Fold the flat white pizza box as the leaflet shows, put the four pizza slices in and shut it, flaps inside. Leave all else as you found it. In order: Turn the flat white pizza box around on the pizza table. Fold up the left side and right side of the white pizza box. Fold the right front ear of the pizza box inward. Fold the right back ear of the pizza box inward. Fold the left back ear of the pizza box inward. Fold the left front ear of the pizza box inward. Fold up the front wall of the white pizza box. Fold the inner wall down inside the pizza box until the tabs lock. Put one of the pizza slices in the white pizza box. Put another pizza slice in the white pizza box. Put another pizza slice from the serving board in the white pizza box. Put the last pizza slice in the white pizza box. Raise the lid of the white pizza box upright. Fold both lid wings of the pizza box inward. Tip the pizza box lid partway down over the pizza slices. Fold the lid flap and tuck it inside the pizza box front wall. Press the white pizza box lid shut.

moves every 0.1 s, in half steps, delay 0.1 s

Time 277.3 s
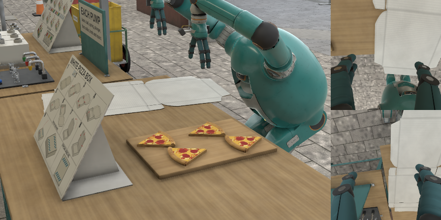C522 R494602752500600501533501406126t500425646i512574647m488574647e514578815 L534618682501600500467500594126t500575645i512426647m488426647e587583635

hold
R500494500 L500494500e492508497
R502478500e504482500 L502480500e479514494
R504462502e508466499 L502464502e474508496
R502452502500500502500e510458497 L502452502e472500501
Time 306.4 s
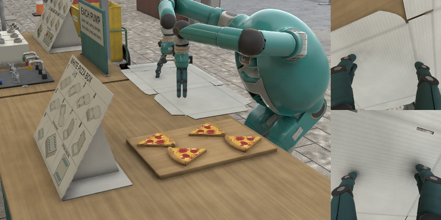C522 R509654763505600504579494561126t500425645i512574647m488574647e509586836 L522648685500600502495498600126t500575646i512426647m488426647e578589634

L544500480498462500500
L540502480498464500500
L531520485500472498500
L519536490500482498500
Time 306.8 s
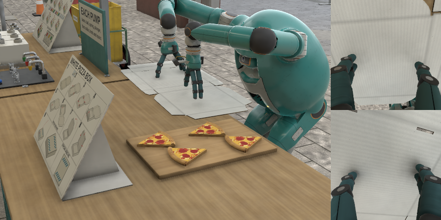C522 R510654764505600504579494561126t500425645i512574647m488574647e509586836 L531649681499600500468500595126t500575646i512426647m488426647e586587629

L508540495
R498508502t500501501 L502532498
R498492500 L500520500500500500500
R496474496504498496500
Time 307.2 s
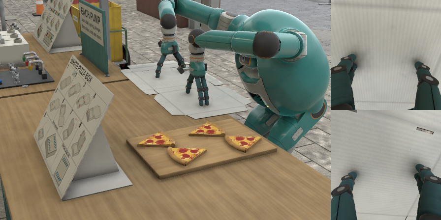C522 R510654764506600504579493561126t500425645i512574647m488574647e509586835 L533655680500600500463500593126t500575646i512426646m488425646e586590628

R486472477502486498500
R478482458500474500500 Lm500502501
R473494450498470502500t500499500
R471500448496468502500e484498453
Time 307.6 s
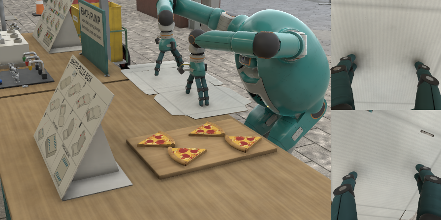C522 R506649757506600505570492571126t500425646i512574647m488574647e506585828 L533655680500600500462500593126t500575646i512425646m488425646e586590628

R471500448496466502500 Li500501501
R471500448496468504500 Lm500503501
R471500448496468504500
R471500448496468502500 Li500502501
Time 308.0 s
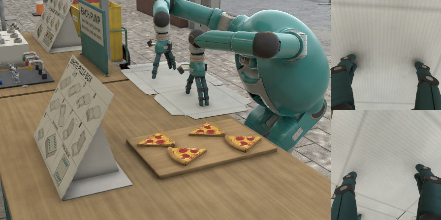C522 R500649746503600503550496586126t500424646i512574647m488574647e503586817 L533655680500600500462500593126t500575646i512425647m488425646e586590628

R471500450496468502500
R471502450494468505500 Lm500503501
R478516462496476502500
R486530475498484502500 Lt500499500
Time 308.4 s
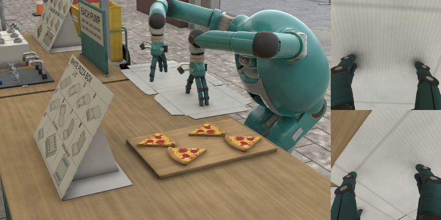C522 R494650735501600501528499596126t500424646i512574647m488574647e501588808 L533655680500600499462500593126t500575645i512426647m488425646e586590628

R491532489498492502500 Li500502500
R496528496 L498510498
R492516501500506500500 L481510494502506500500
R484510503500512500500m500499500 L463510485502512500500m500504502
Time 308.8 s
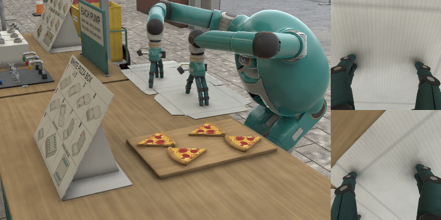C522 R492655733500600500523500597126t500424646i512574646m488575647e500590807 L533655680500600499462501593126t500576645i512426646m488425646e586590628

R478510506498516500500t500501499 L446510481500516500500i500502501
R476508506498518500500 L440510481500518500500e472506519
R474508506500520500500m500498501 L434510482502520500500e470506521
R475508508500522500500i500498501 L426510481500522500500t500498501i500502501
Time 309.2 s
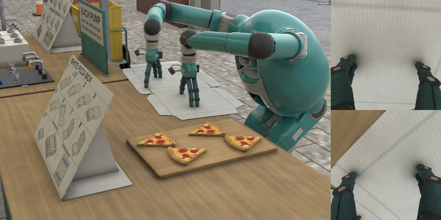C522 R488655733500600500533500594126t500425645i512575646m488576646e500591807 L524655677500600499472501596126t500576645i512426646m488426647e582591631

R475508508498526500500m500497501 L420510479500526502500
R477508510498528500500i500497501 L416510482502528502500
R481508510498530500500t500500501m500496501 L416510484500530500500i500502501
R485508511498530500500 L417510488500530502500
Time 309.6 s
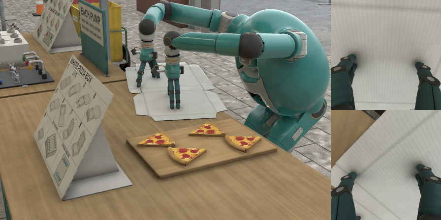C522 R483655735500600501552499586126t500425645i512575646m488575646e500591807 L505655672501600500493500600126t500576645i512426646m488426647e570594641

R489508511498530500500t500501501m500497502e503492512 L421510493500530502500
R493508509498528500500i500498501e503494514 L429510496500528500500m500504501
R497508508498526500500 L438510500500526500500t500497501
R499508508498524500500m500497501 L444510503500524502500t500497502i500502501
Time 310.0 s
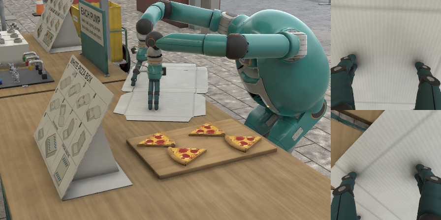C522 R481655737500600501568499573126t500424645i512574646m488574647e500590809 L490655671501600499514500599126t500576645i512426647m488427647e560597653

R501508506498522500500 L450510505502522502500
R500510504498520500500 L456510504502518500500
L472512505500512500500m500502501
R500508502498506500500t500502501 L488512503t500497501
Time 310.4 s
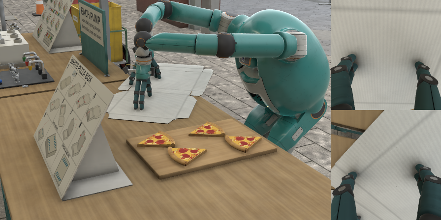C522 R481655738500600501578499563126t500425645i512574647m488574647e501590810 L480655672501600500527500596126t500575646i512426647m488427647e554599665

hold
hold
L498490502
L503472506500498500500
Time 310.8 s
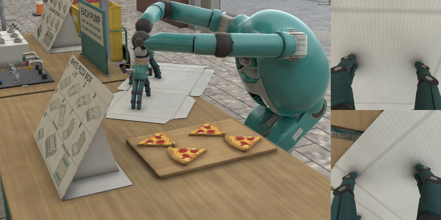C522 R481655739501600501578499562126t500425646i512573647m488574647e501590810 L480655672500600500529500596126t500575646i512426647m488427647e554598665

Ri500500501 L524470522500492502500t500499500i500501500m500500501
Rt500501500 L548480540500486502500t500501499i500499499m500498499
Ri500499500 L565490548502480500500t500502499m500498499
L574496558502476498500
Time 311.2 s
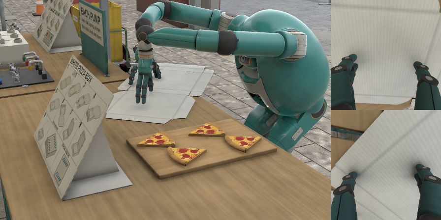C522 R480655739501600500578499562126t500425646i512574647m488574647e501590810 L485650676499600499523501597126t500573646i512428647m488427647e558595657

L578500561502476498500i500499500e531478461
L580500563502474500500e525476470
Rm500498501 L580498561502474500500e522482476
R502508500 L580498561500474498500e513488487
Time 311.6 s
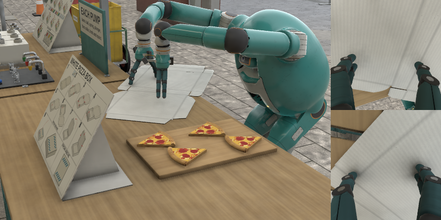C522 R480655739501600501578499562126t500425645i512574646m488574647e501590810 L505649691499600500502500600126t500575646i512426646m488426647e566589647

L565508552500478498500e507492493
L543524536502486498500e502506496
L524536518502494498500e500514496
L507534505e498514498
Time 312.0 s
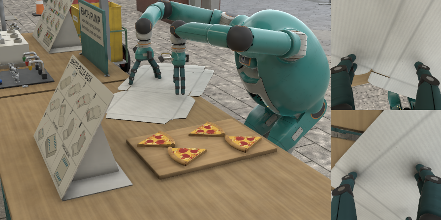C522 R480655739501600501578499562126t500425645i512574646m488574647e501590810 L517651701500600500488500599126t500575646i512426647m488426647e567589646

R502508502498506502500i500500501 L494522497500502500500e498512498
R502508504498514502500 L485510489500510500500
R502510504498518500500 L474510482500518500500
R502510504500520500500t500499500 L470510481500520500500
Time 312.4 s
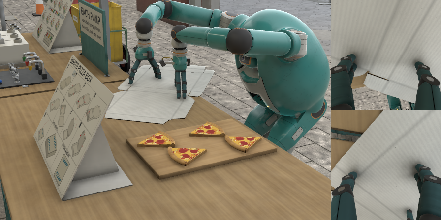C522 R481655739500600500581500558126t500425646i512574647m488574647e501589811 L516655700500600500492500600126t500575645i512425646m488425646e566591645

R502510504498524500500 L468510479500522500500
R504510504498526502500i500501499 L466510477500524500500
R506510501498528502500 L462510475500526500500m500501501
R508510499498530500500 L459510474500528500500i500501501
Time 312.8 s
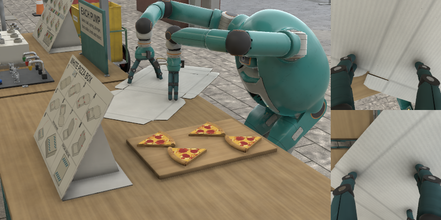C522 R481655740500600501590499544126t500424645i512573647m488573647e501589811 L509655696500600500509500600126t500576645i512425646m488425646e565593647

R510510497498532500500t500501500 L457510472500530500500
R511508493498532502500 L457510470500532500500i500502501m500502501
R513508487498532502500m500499500 L455510466500532500500
R514510481498534502500m500499500 L455510464500532500500i500502500
